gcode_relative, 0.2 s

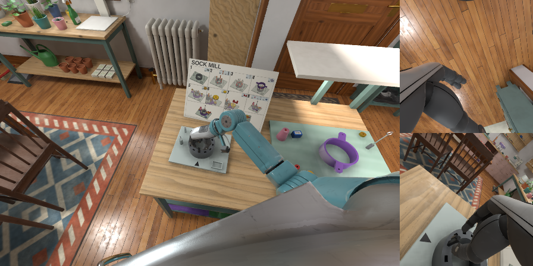R 451 -159 887, 2 2 -100, 61 79 3, 15, tips 15 25 124, 15 68 125, 7 43 74. L -258 381 718, -95 20 -25, -27 -9 96, 96, tips 15 12 123, 21 -106 124, 4 -106 125. Base. Head -21 54. Camera 96 -26 1505, 55 -21 -81, -36 -93 0

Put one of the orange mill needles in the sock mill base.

T1 G91 G1 X-8.1 Y-9.9 Z22.1 A0.0 B0.0 C-1.0 S14.8
